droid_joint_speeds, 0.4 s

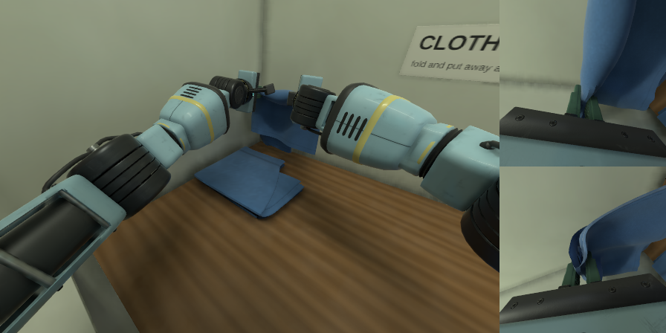R joints 135 -2 -96 45 -153 43 -7, 847 15 258, 99 9 -14, -15 8 -98, 11. L joints 125 5 -54 24 51 -24 -88, 917 154 251, 96 -22 -18, -16 9 -98, 9. Torso joints 277. Base. Head 14 33. Camera 239 21 398, 81 20 -54, 24 -97 0

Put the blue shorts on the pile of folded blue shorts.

[-0.10, 0.08, 0.01, 0.28, -0.08, 0.17, 0.18, 0.94, -0.25, 0.29, -0.07, 0.64, -0.35, -0.24, 0.44, 0.95, 0.000, 0.000, 0.000, 0.000, 0.00, 0.00]
